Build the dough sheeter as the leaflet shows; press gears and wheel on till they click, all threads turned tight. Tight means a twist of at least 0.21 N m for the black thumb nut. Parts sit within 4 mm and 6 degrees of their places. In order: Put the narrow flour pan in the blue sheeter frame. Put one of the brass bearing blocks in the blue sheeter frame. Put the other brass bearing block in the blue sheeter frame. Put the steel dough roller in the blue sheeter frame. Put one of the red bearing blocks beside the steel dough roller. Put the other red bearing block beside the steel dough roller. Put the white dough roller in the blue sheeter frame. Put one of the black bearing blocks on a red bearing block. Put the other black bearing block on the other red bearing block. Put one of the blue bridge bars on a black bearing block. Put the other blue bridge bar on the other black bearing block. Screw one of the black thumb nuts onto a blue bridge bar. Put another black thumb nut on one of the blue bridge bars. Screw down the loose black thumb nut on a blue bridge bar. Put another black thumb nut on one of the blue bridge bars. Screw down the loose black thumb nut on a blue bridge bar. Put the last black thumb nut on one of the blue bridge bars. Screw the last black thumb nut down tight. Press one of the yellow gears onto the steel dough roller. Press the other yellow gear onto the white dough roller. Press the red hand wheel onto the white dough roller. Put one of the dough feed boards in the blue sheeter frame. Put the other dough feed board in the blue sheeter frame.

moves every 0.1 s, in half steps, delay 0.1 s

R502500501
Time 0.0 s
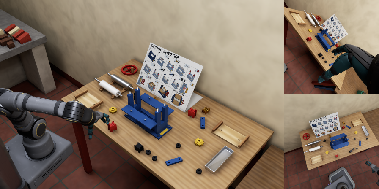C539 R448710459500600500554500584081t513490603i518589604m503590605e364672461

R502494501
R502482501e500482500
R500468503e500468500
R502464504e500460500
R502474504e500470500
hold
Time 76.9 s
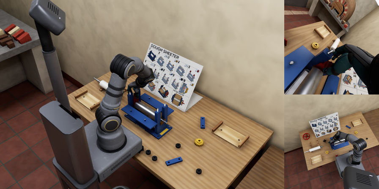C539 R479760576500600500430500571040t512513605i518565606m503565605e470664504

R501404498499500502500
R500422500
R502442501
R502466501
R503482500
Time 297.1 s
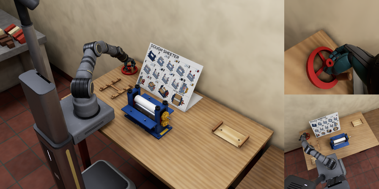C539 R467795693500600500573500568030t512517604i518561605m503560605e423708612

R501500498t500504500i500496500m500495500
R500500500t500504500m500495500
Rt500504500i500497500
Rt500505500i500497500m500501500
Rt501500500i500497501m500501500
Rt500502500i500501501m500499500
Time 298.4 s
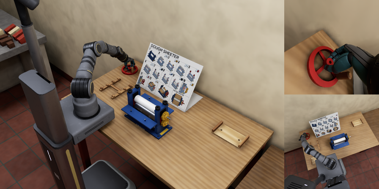C539 R467795693500600500573500568020t513523604i517556605m503554605e423707612

R498442489
R492418474
R486404462
R484404455
R486418459
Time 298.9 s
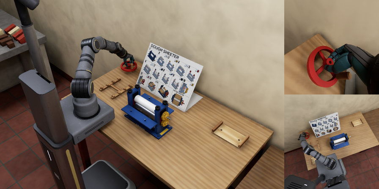C539 R466782689500600500573500568020t512523604i517555605m504554605e420694606

R490438467500500500500
R494458478
hold
R499490494
hold
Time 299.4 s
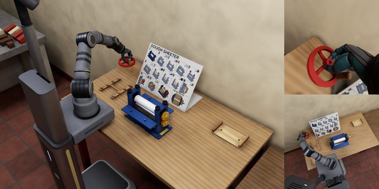C539 R464771683500600500573500568020t512523604i517555605m504554605e418686601

hold
hold
hold
B496495500
B489486500
B480475500
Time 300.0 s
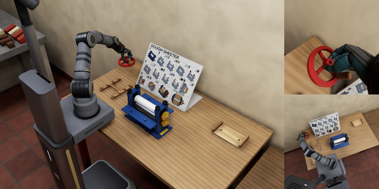C539 R464772683500600500573500568020t512523604i517555605m504554605e418686598

B473466499
B467458499
B462452499
B459448499
B457446499
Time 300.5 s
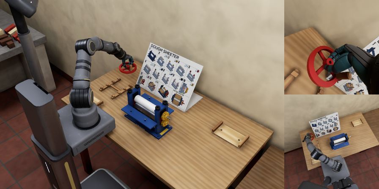C539 R467771657500600500573500568020t512523604i517555605m504554605e422686571

B458446499
B460449499
B463453499
B468460500
B475468500
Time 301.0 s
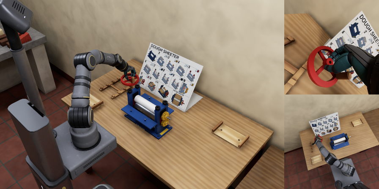C539 R472771624500600500573500568020t512523604i517555605m504554605e426686540

B483478500
B491488499
hold
hold
hold
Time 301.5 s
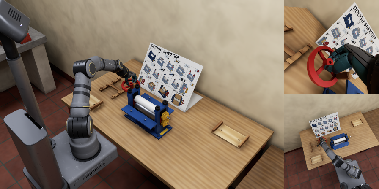C539 R473771614500600500573500568020t512523604i517555605m504554605e427686532

hold
R505496496
R518490489
R537482481
R565468471
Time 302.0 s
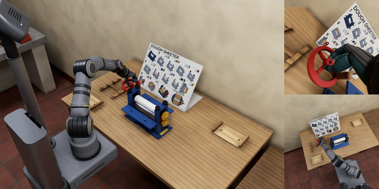C539 R474771614500600500573500568020t512523604i517555605m504554605e428685532

R586456463
R601444456
R609438450
R610434445502500501500
R609434442505502504500
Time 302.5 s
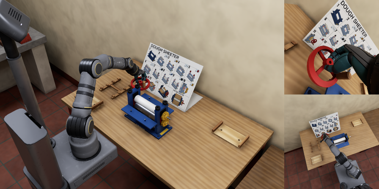C539 R493761606500600500573500568020t512523604i517555605m504554605e440680524

R607434436512508511500
R604436429517512521500
R602436422524518528500
R599438417529520535500
R596442410533524540500
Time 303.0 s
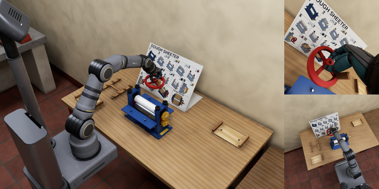C539 R514748593489599511578502562020t512523604i517555605m504554605e453677511

R592448402535526547500
R588454394536526552500
R580462388535526557500
R572474379535526559500
R563486374534524561500
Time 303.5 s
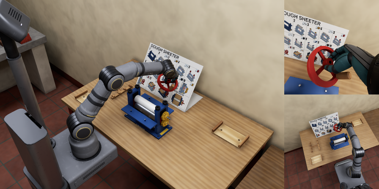C539 R532737573460583538585518549020t512523604i517555605m504554605e466679497

R552502369533522563500t502519494m500493498
R542518369529520565500
R529538369528518566500
R518554373526514565500
R508572380526512562500
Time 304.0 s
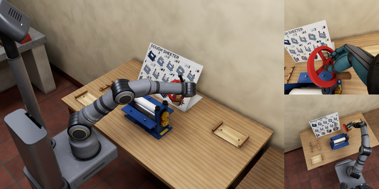C539 R540739546437548561577546543020t512523604i517555605m503554606e477689483

R501586390521508559500
R494596405520506553500
R491598420515504547500
R487592438512502537500
R487580455508500529500
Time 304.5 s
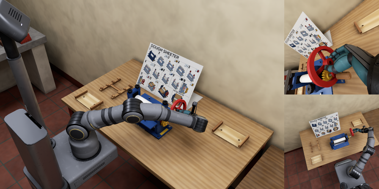C539 R540756526429511569557566548020t512523604i517555605m503554606e486707474

R485560473505500519500
R484542491504500511500
R480522507
R477510517500500503500
R481502518
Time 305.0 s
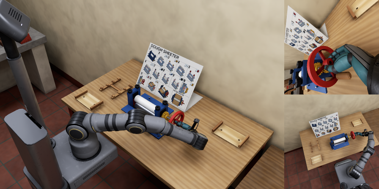C539 R537766522428500570550570551020t512523604i517555605m503554606e487712472

hold
R496498505500500500500
R499498502
hold
hold
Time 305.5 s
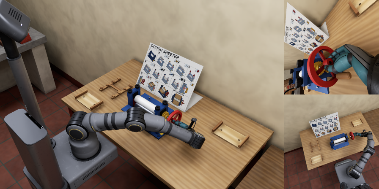C539 R535766523428500570549571551020t512523604i517555605m503554606e487710472

hold
hold
R499500502
R498500503
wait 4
R497496500
R494494501497496498500
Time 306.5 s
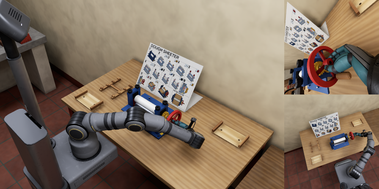C539 R534766524428500570549571551020t512523604i517555605m503554606e486710472

R490492500496494495500
R489494502
R489496504
R490498507
R490498510
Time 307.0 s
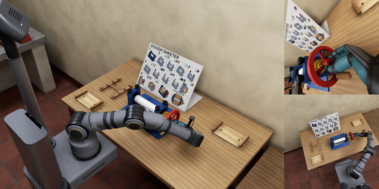C539 R532766524427503568550570551020t512523604i517555605m503554606e486707472

R489500512
R489498512
R489500512
R489498512
R489500512
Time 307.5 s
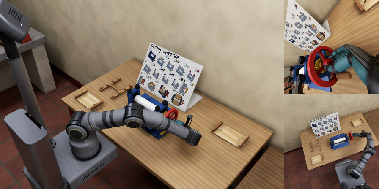C539 R530766526427503568549570551020t512523604i517555605m503554606e485705473

R490498510
R490498510
R492498511
R490500513
R488500513
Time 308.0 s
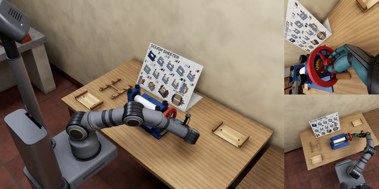C539 R529766528427503568550571551020t512523604i517555605m503554606e484703473

R488498513
R499498502
hold
hold
hold
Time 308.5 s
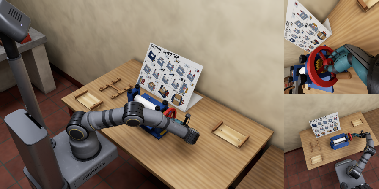C539 R529766528427503568549571551020t512523604i517555605m503554606e484703473

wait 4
R502498501
R503498500
R504498498
R504498495
R506500492
R508500493
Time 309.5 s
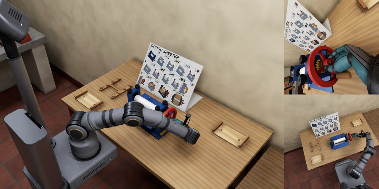C539 R529766528427503568549570551020t512523604i517556605m503555606e485704473

hold
R506498495t503518494m500492496
R500500500
hold
hold
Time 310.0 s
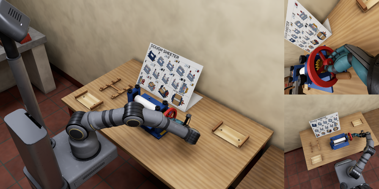C539 R529766528427502568549570551019t512523604i517555605m503554605e485704473

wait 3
R502498497t502513497i500492498m501495499
R506498492t500504499i500498499m500499499
R521498479t500499500i500501500m500501500
R539496462t500500499i500499500m500499500
R553486457496500499500t500499500i499500500m500500499
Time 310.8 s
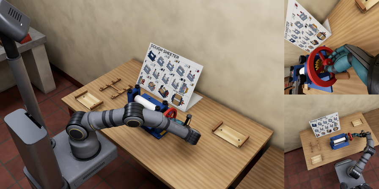C539 R532765525427503568550570551022t512522604i518557605m503555605e485706473

R553468467491500498500t500497500i500503500m500504500
R540434500482500497500t500496500m500505500
R525404534476502495500t500497500
R502382567469502491500m501502500
R482374589464504491500
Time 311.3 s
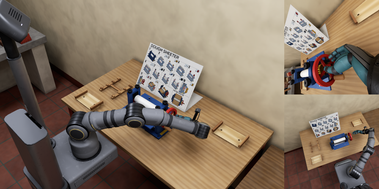C539 R539752526427513567552575541028t512519604i517560605m503559605e485703477

R460380605458504489500
R442390612456506489500
R426404614452510486500
R412418616451512485500
R398436614449514484500
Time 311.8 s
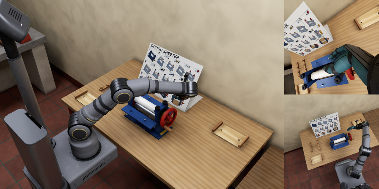C539 R528731548433541562560579513029t512519604i518560605m504560605e468679490

R385452611448514483500
R376470604448518483500
R368484598449520481500
R364502590450522480500
R359516583452522481500
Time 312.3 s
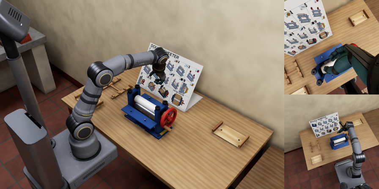C539 R502726569447569549569569477029t512519604i518560605m504560605e448668499

R356530577455524480500
R355542568457524480500
R357554559460524480500
R357562552465522481500
R359570546469522481500
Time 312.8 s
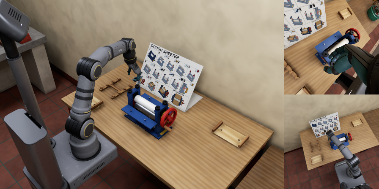C539 R472735583466588532571546447029t512519604i518560605m504560605e437669509

R361576540473520482500
R365584533478516486500
R368590528484512491500
R373598522492506494500
R378602515
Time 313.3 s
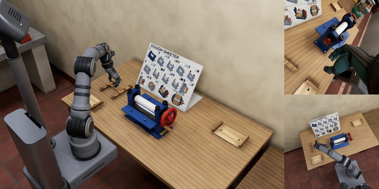C539 R444753590478595521569530434029t512519604i518560605m504560605e430675521

R386610511
R394616507
R411618505
R429612501e480550545
R456594499
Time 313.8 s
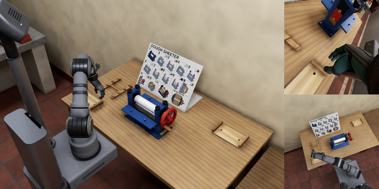C539 R423777592479596521569529434029t512519604i518560605m504560605e423684531

R478572499
R494544498
R501522498
hold
hold
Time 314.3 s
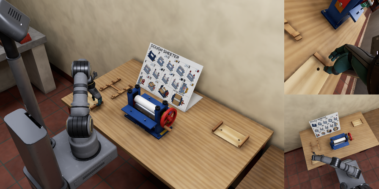C539 R420787592479595521569530434029t512519604i518560605m504560605e422689535

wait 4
R501498498
hold
hold
R503518500
R504538501499502502500
R507552500
R504550501t500503500i500498500m500497500
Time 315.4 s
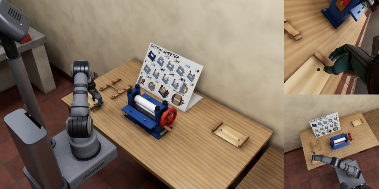C539 R420791592478595521568530433029t512519604i518560605m504560605e422692536

R504534501t500505500i500496500m500495500
Rm500495500
Rt500504500i500496500m500495500
R501500498t500504500i500496500m500495500
Rt500499500i500496500m500495500
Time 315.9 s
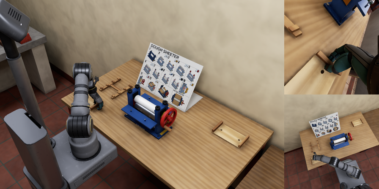C539 R421796592478595521568530433019t512523604i517555605m504554605e422694538

R503500500i500496500m500495500
Ri500496500m500495500
R501498498i500496500m500495500
Ri500496500m500495500
Ri500496500m500500499
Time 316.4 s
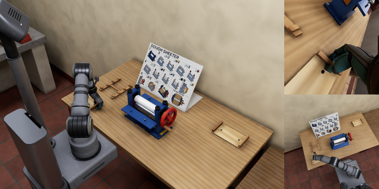C539 R421796592478595521568530433014t512522604i517549605m504547606e422694538

Ri500496500
Ri500495500
Ri500495500m500501500
Rt501508499i500497499m500498500
Rt502516496i499493496m500496498
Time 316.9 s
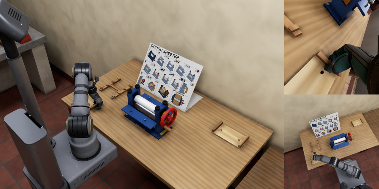C539 R420796592478595521568530433013t512521604i518545606m504548605e422694538

Rt502522493i499490494m500494497
Rt502519494i499489494m500495498
Rt502519494i500487494m500495498
Rt502518494
Ri499488495
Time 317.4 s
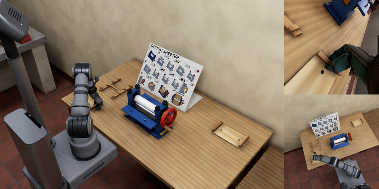C539 R420796592478595521568530433008t513524604i519545605m503545604e422694538

R500494500498500499500t501519494
R500488500496500495500
R500480500493500492500
R500468500490500487500
R502460501487500485500
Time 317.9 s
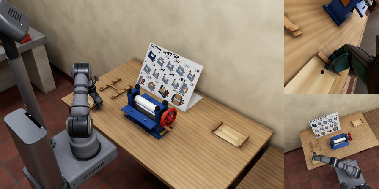C539 R420795592481597518569526432008t512525604i518545605m503546604e421695538

R499454502485500483500
R499458502485500486500
R500462500487500488500
R508470493492500491500
R519474485
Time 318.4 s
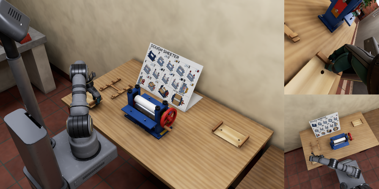C539 R420786592492599508571511430008t512525604i518545605m503546604e417696539

R532474474
R543470463
R552468452
R559464442
R564460436
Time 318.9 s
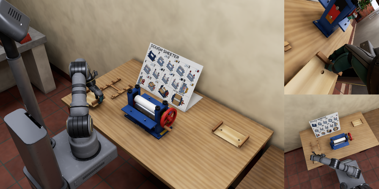C539 R428781585494600507571510430008t512525604i518545605m503546604e421687533

R565460431
R564460428
R563460427
R563460427
R561460426
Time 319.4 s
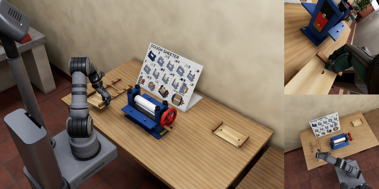C539 R441773571493600507571510430008t512525604i518545605m503546604e425674521

R561462426
R560464425
R561466423
R559466422
R559466422
